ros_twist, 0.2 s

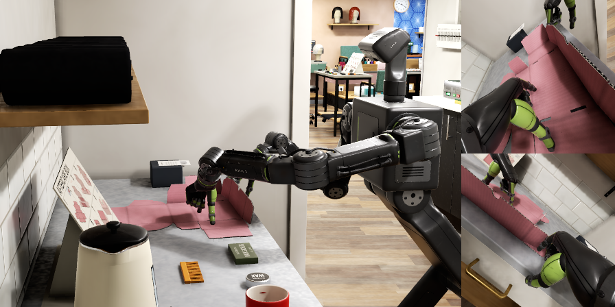R 437 -293 18, 27 9 -96, 95 16 28, 41, tips 15 8 125, 16 83 126, 6 44 73, -10 40 65, -21 39 59. L 577 -51 10, 1 -4 -100, -20 98 -5, 79, tips 14 21 118, 15 -104 124, 6 -43 74, -10 -40 66, -21 -39 60. Base. Camera 815 1769 576, -17 -97 -20, -99 17 0

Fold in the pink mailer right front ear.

right_twist: {linear: {x: 0.061, y: 0.045, z: 0.016}, angular: {x: 0.31, y: 0.06, z: -0.27}}
right_gripper: {position: 0.037}
right_thumb: {thumb_x: -0.003, thumb_y: -0.081, thumb_z: -0.006}
right_index: {index_x: -0.003, index_y: 0.088, index_z: -0.002}
right_middle: {middle_x: 0.000, middle_y: 0.000, middle_z: 0.010}
right_ring: {ring_x: 0.000, ring_y: 0.000, ring_z: 0.011}
right_little: {little_x: -0.002, little_y: 0.000, little_z: 0.008}
left_twist: {linear: {x: -0.002, y: -0.001, z: 0.001}, angular: {x: 0.00, y: 0.00, z: 0.00}}
left_gripper: {position: 0.064}
left_thumb: {thumb_x: 0.000, thumb_y: 0.000, thumb_z: 0.000}
left_index: {index_x: 0.000, index_y: 0.000, index_z: 0.000}
left_middle: {middle_x: 0.000, middle_y: 0.000, middle_z: 0.000}
left_ring: {ring_x: 0.000, ring_y: 0.000, ring_z: 0.000}
left_little: {little_x: 0.000, little_y: 0.000, little_z: 0.000}
cmd_vel: {linear: {x: 0.000, y: 0.000}, angular: {z: 0.00}}
